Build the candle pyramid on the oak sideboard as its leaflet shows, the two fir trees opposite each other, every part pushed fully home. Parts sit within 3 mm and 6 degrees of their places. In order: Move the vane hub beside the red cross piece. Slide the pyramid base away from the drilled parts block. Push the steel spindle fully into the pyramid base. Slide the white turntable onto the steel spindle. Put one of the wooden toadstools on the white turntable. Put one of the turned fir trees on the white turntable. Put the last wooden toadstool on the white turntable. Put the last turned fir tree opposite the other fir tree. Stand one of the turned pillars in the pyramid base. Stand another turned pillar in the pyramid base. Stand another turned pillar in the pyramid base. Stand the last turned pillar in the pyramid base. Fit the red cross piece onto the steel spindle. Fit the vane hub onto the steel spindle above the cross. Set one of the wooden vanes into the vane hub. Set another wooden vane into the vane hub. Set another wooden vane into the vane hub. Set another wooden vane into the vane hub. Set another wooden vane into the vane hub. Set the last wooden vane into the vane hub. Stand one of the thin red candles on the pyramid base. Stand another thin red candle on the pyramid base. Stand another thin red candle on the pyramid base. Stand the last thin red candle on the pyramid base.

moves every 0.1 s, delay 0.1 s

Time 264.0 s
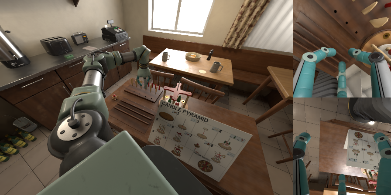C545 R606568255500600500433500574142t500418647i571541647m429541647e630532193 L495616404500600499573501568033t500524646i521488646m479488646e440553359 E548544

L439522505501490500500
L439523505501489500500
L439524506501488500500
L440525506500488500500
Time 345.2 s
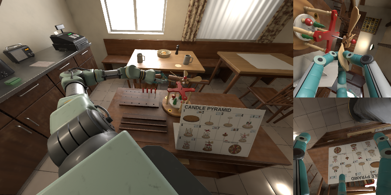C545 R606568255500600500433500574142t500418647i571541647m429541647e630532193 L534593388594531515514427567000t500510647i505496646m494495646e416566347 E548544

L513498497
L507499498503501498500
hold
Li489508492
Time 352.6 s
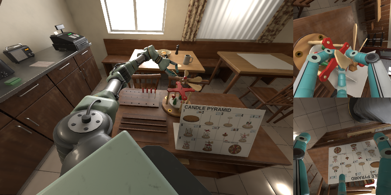C545 R606568255500600500433500574142t500418647i571541647m429541647e630532192 L555595413580559488560421513019t500518646i515491646m485491646e466569362 E548544

L478482503493494504500
L485488504489491506500
L492494504487488508500
L497497503485487509500
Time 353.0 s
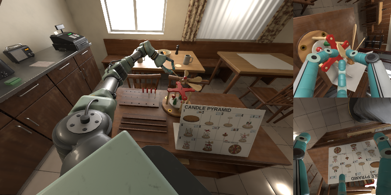C545 R606568255500600500433500574142t500418647i571541647m429541647e630532193 L547589415578561489562425523020t500518646i516491646m485491646e462565363 E548544

L498498503485486510500
L497499502485485510500
L495499500486485510500
L494501499486484510500
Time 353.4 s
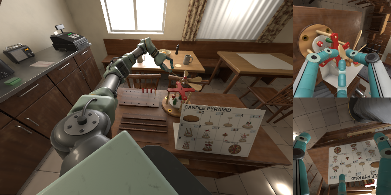C545 R606568255500600500433500574142t500418647i571541647m429541647e630532192 L546589416573568490564439546020t500518646i516491646m484491646e465561363 E548544

L493502498486484509500
L493503498486484509500
L493503498487484509500
L493504497487484509500
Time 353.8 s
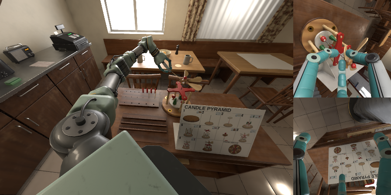C545 R606568255500600500433500574142t500418647i571541647m429541647e630532193 L544591417566574491559456568020t500518646i516491646m484491646e466559364 E548544

L493505496488483509500
L492506495488483509500
L490506495489482510500
L490507495489482509500
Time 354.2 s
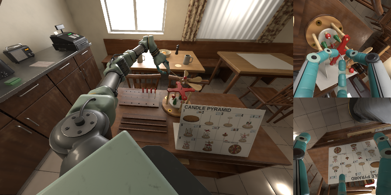C545 R606568255500600500433500574142t500418647i571541647m429541647e630532192 L541593416559580492547474584020t500518646i516491646m484491646e466558364 E548544

L490507494489482509500
L490509493490482509500
L490509493490482509500
L490510493491481509500
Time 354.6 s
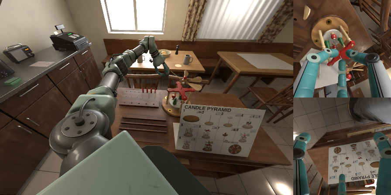C545 R606568255500600500433500574142t500418647i571541647m429541647e630532193 L537597415552585493529490595020t500518646i516491646m484491646e464558364 E548544

L489510493491481509500
L489510493491481509500
L489510493491481508500
L489511494492480508500
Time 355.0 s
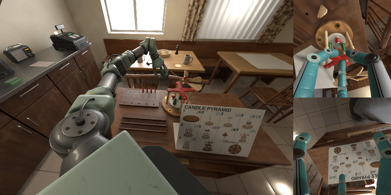C545 R606568255500600500433500574142t500418647i571541647m429541647e630532193 L533601414543590494506504600020t500518646i516491646m484491646e462559364 E548544

L488512493493480508500
L488512493493480509500
L487512493494480509500
L488512494494480508500
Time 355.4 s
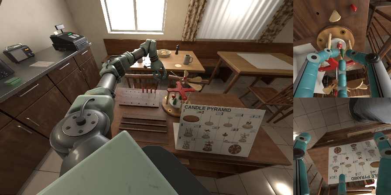C545 R606568255500600500433500574142t500418647i571541647m429541647e630532193 L529606412536593495481512597020t500518646i516491646m484491646e460560363 E548544

L488512494495479508500
L488512495495479508500
L488512495495479508500
L488513495496479508500
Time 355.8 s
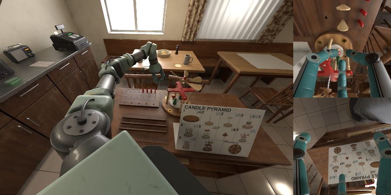C545 R606568255500600500433500574142t500418647i571541647m429541647e630532193 L525611410527596497455516588020t500518646i516491646m484491646e458561363 E548544

L488513495496479508500
L488513496497479508500
L487512498498479508500
L488512498498478508500
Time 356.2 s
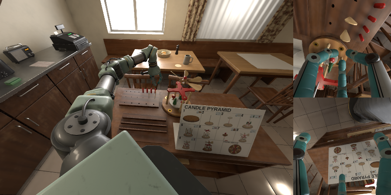C545 R606568255500600500433500574142t500418647i571541647m429541647e630532193 L520616410518598497433514573020t500518646i516491646m484491646e458563363 E548544

L488512498498478508500
L489512499499478507500
L489512500500479507500
L489512501500479507500
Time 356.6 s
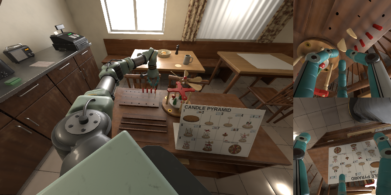C545 R606568255500600500433500574142t500418647i571541647m429541647e630532193 L516621410509600499415508552020t500518646i516491646m484491646e458564363 E548544

L489511502500478507500
L489511503501478507500
L490511503501479507500
L492514502501483506500
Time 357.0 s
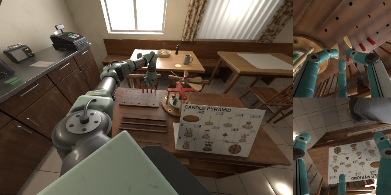C545 R606568255500600500433500574142t500418647i571541647m429541647e630532193 L511626411501600500404501527020t500518646i516491646m484491646e459566363 E548544

L493516501501487505500
L496512500
L498505499
hold
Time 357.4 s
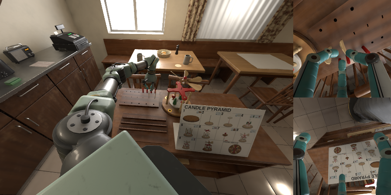C545 R606568255500600500433500574142t500418647i571541647m429541647e630532193 L509631412494600501401494510020t500518646i516491646m484491646e461568362 E548544

L499499498500500500500
hold
hold
hold
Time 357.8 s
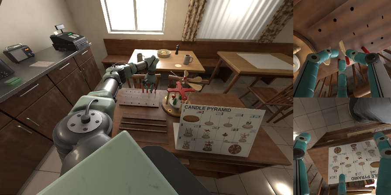C545 R606568255500600500433500574142t500418647i571541647m429541647e630532193 L509632412494600501401494509020t500518646i516491646m484491646e461569362 E548544

hold
L501498498
hold
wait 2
L499506499
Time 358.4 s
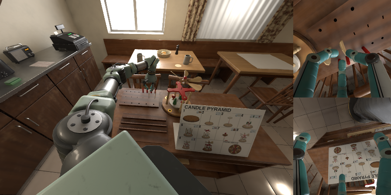C545 R606568255500600500433500574142t500418647i571541647m429541647e630532193 L509632412494600501401494509020t500518646i516491646m484491646e462569362 E548544

L499516499
L498524499500499500500
L498525499
L498522499
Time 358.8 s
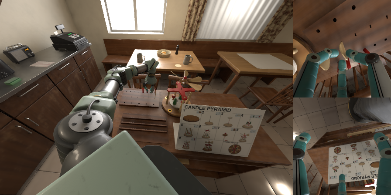C545 R606568255500600500433500574142t500418647i571541647m429541647e630532193 L509638412494600500401494509020t500518646i516491646m484491646e462571362 E548544

L499517498
L499509498
L499503498
hold
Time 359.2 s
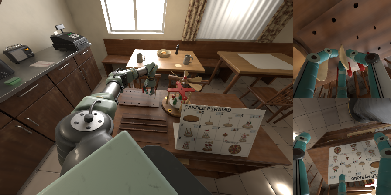C545 R606568255500600500433500574142t500418647i571541647m429541647e630532192 L508644412494600500401494509020t500518646i516491646m484491646e463575361 E548544

Lt500496500i497502500m503502500
Lt500495500i496502500
Lt500495500i496502500m503502500
Lt500495500i496502500m504502500
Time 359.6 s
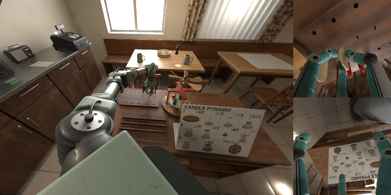C545 R606568255500600500433500574142t500418647i571541647m429541647e630532193 L508644412494600500401494509014t500514647i513492647m487492646e463575361 E548544

Lt500495500i496502500
Lt500495500i496502500m504502500
Lt500501500i498502500m504503500
Lt500501500i501500500m504503500
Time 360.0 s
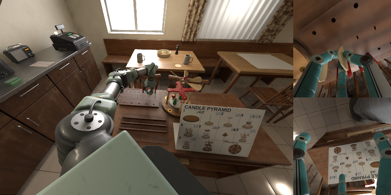C545 R606568255500600500433500574142t500418647i571541647m429541647e630532193 L508644412494600500401494509007t500510647i510494647m490493647e463575361 E548544

Lt500501499m505503499
Lt500496498i497502498m502501498
Lt500492496i492505496m505504496
Lt500488495i488508493m508506494
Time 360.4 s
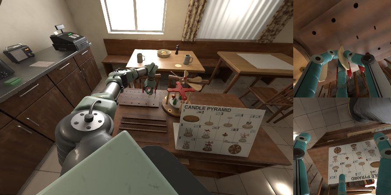C545 R606568255500600500433500574142t500418647i571541647m429541647e630532193 L508644412494600500401494509004t500511647i509494646m494495646e463575361 E548544

Lt500489495i489508494m509507494
Lm509508494
hold
Li492507494
hold
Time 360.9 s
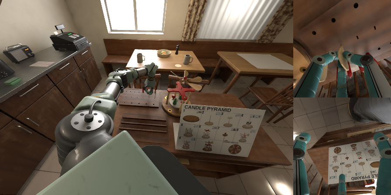C545 R606568255500600500433500574142t500418647i571541647m429541647e630532193 L508644412494600500401494509001t500509646i506495646m494495645e463575361 E548544

hold
L500493498
L500487498
L500480499i492508495m508508494
L500476499
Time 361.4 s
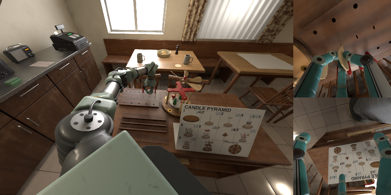C545 R606568255500600500433500574142t500418647i571541647m429541647e630532192 L508642412494600500401494508001t500509646i506495645m494495645e463574361 E548544

L500470499
L499467498
L499468498i493509494m507509494
L500474498
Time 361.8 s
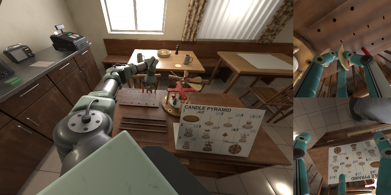C545 R606568255500600500433500574142t500418647i571541647m429541647e630532193 L508632412494600501401494509001t500510647i506495646m494496645e461570362 E548544

L500484498
hold
hold
hold
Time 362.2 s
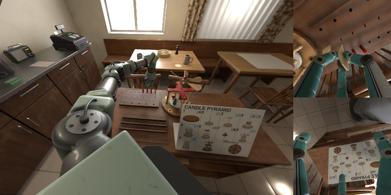C545 R606568255500600500433500574142t500418647i571541647m429541647e630532193 L508627412494600501401494509000t500510647i506496646m494496645e461566363 E548544

B500500501
B501499509
B502497525
B504494543
Li494508495m506509495 B505493557
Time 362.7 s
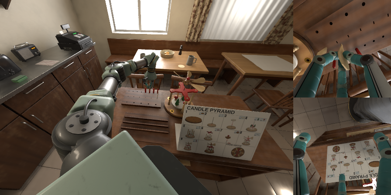C545 R606568255500600500433500574142t500418647i571541647m429541647e629532191 L508627413494600501401494509000t500510647i506496646m494496645e463566364 E548544

B506492565
B506492566
B505493562
B504494551
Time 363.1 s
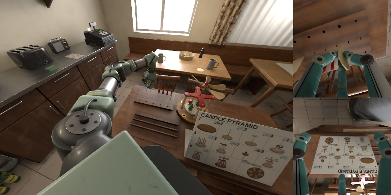C545 R606568255500600500433500574142t500418647i571541647m429541647e628532190 L508627412494600500401494509001t500510647i506496646m494496645e463566363 E548544

Lt499489494i495508495 B503495536
B502498518
hold
hold
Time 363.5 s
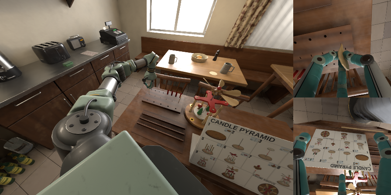C545 R606568255500600500433500574142t500418647i571541647m429541647e630532192 L508627412494600500401494509001t500510647i506496645m494496645e461566363 E548544

hold
hold
E495500
Lt499488494i496509496 E475499
E443497
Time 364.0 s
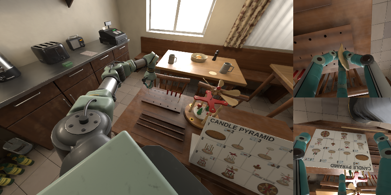C545 R606568256500600500432500574142t500418647i571541647m429541647e630532194 L506627412494600500400494508001t500510647i506496645m494496645e459566362 E547544

E410496
E387495
E383495
E398496
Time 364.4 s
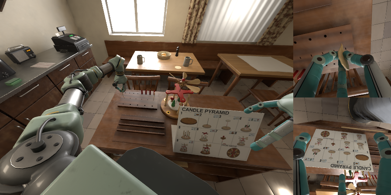C544 R590568291500600500411500545142t500418647i571541647m429541647e635532242 L441627402494600498404494472001t500510647i507496646m494496645e415566338 E526543

E430497
hold
hold
hold
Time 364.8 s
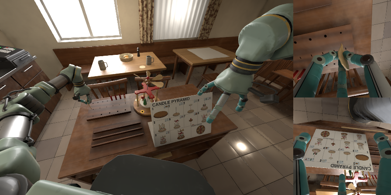C543 R568569314500600500401500516142t500418647i571541647m429541647e625533280 L393628376495600497417494445001t500510647i507496646m494496645e387567308 E509543

hold
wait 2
L505496499501504498500
L510494499503509496500
L515492500505514494500
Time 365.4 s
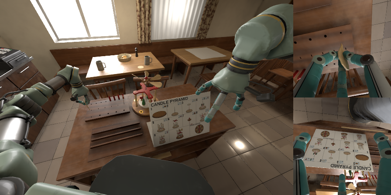C543 R567569315500600500401500515142t500418647i571541647m429541647e625533282 L392628375495600497417494445001t500510647i507496646m494496645e386567307 E509543

L518490500506518492500t499488493i497509496
L521489501506520491500
L521489501506520491500
L521489501507520492500
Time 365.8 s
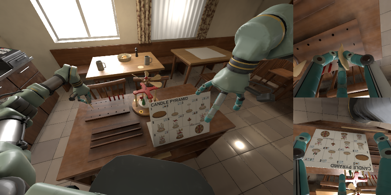C543 R567569315500600500401500515142t500418647i571541647m429541647e625533282 L398625376504600503408505462001t500510647i507496646m494496645e384567304 E509543

L521489501508520492500
L522489501509520492500
L522489501509520492500
L521489501509520493500
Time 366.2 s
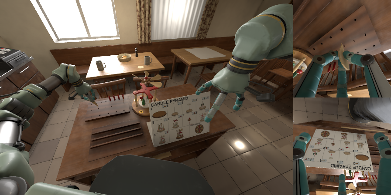C543 R567569315500600500401500515142t500418647i571541647m429541647e625533282 L406622377516598510402517487001t500510646i507496646m494496645e382567302 E509543

L521489502510519493500
L521490501511519493500
L521490501511519494500
L521489501512519494500
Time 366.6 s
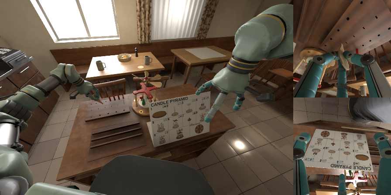C543 R567569315500600500401500515142t500418647i571541647m429541647e625533282 L413618378527595516404525513001t500510646i507496646m494496645e380568300 E509543

L521489501512519494500
L521489501513518495500
L521490501514518495500
L521490501515517496500
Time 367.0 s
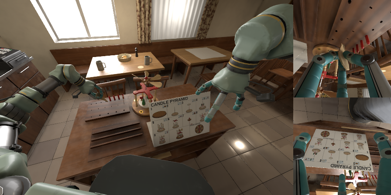C543 R567569315500600500401500515142t500418647i571541647m429541647e625533282 L421615379538590522412528539001t500510646i507496646m494496645e379570299 E509543

L521490501515517496500
L521489501515517496500
L521489501515517496500
L521490501516516496500
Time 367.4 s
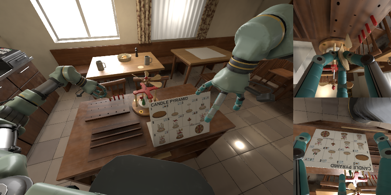C543 R567569315500600500401500515142t500418647i571541647m429541647e625533282 L428612381548583528424523561001t500510646i507496646m494496645e378572297 E509543

L521490502517515497500
L521490501517515497500
L521490501518515498500
L522490501518515498500
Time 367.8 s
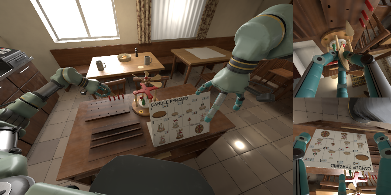C543 R567569315500600500401500515142t500418647i571541647m429541647e625533282 L436608382557575534438512578001t500510646i507496646m494496645e378574296 E509543

L522490501518514498500
L521490501518514498500
L521490501519513498500
L521490502520512498500
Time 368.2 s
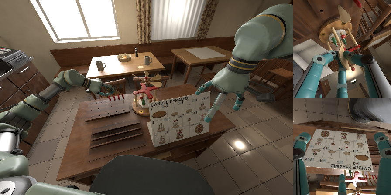C543 R567569315500600500401500515142t500418647i571541647m429541647e625533282 L443605383565565538454495588001t500510646i507496646m494496645e379577295 E509543

L522490501520512499500
L522490501520511499500
L521490501521510499500
L521490501521510499500
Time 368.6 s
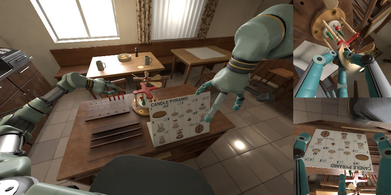C543 R567569315500600500401500515142t500418647i571541647m429541647e625533282 L451602384572554542467473591001t500510646i507496646m494496645e380581295 E509543

L521490501521510500500
L521490502521509500500
L522491502521508500500
L522491501522507500500
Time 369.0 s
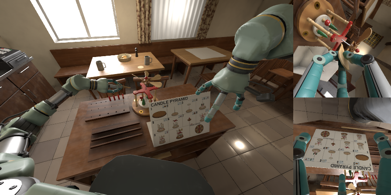C543 R567569315500600500401500515142t500418647i571541647m429541647e625533282 L458598385578543546478451584001t500510646i507496646m494496645e382586295 E509543

L522490501522506500500
L521490501523506500500t500489495i489506494m510506494
L521491502522506500500
L522494504518505500500
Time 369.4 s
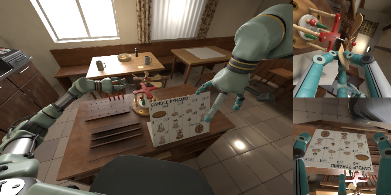C543 R567569315500600500401500515142t500418647i571541647m429541647e625533282 L466595386582530549484430570001t500510646i507496646m494496645e386591295 E509543

L522496506513503500500
L516498504507502500500
hold
L502498499501500500500
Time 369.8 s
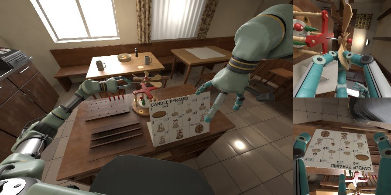C543 R567569315500600500401500515142t500418647i571541647m429541647e625533282 L473594388584521549487418556000t500510647i506495646m494495646e391596298 E509543

hold
hold
hold
hold
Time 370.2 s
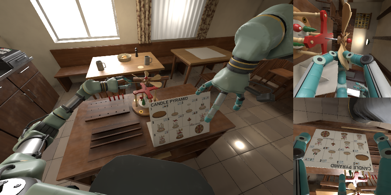C543 R567569315500600500401500515142t500418647i571541647m429541647e625533282 L474594388584521549487418556000t500510647i506495646m494495646e391596298 E509543

L500499499
L499499498
hold
hold
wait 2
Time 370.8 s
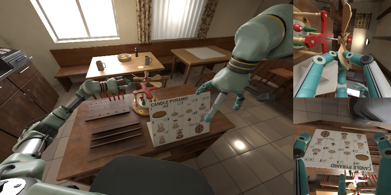C543 R567569315500600500401500515142t500418647i571541647m429541647e625533282 L473594388584521549487418556000t500510647i506495646m494495646e391597298 E509543

L504499501498500499500
L506499504496500498500
L508499504
L507500503
L506500502
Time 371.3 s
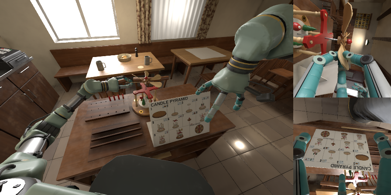C543 R567569315500600500401500515142t500418647i571541647m429541647e625533282 L475594389585521549486420559000t500510647i506495646m494495646e393597299 E509543

L505500501
L505499501t500490495i490507493m509508493
L505500501
hold
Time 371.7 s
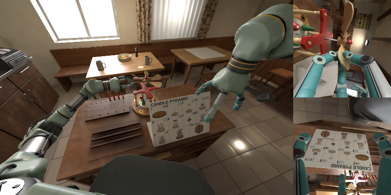C543 R567569315500600500401500515142t500418647i571541647m429541647e625533282 L477594390585521549486420559000t500510647i506495646m494496646e394597300 E509543

hold
hold
hold
L502499499
L504500501
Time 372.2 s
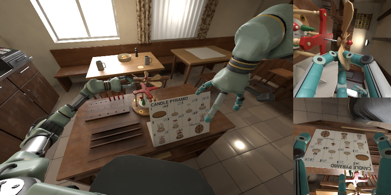C543 R567569315500600500401500515142t500418647i571541647m429541647e624533282 L478595391585521549486420559000t500510647i506495646m494496645e395597301 E509543

L506500502
L507500502
L506500501
L504499500t500493496i493505495m507506495
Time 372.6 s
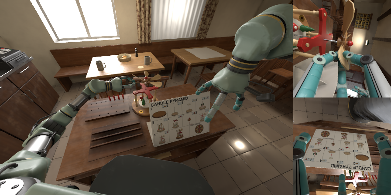C543 R567569315500600500401500515142t500418647i571541647m429541647e624533282 L480595392585521549486420559000t500510647i506495646m494496645e396597302 E509543

L502499500t500497499i497502499m502502499
Lt500501500i501500500m499500500
Lt500502500i502499500m498499500
Lt500503500i503499500m497499500
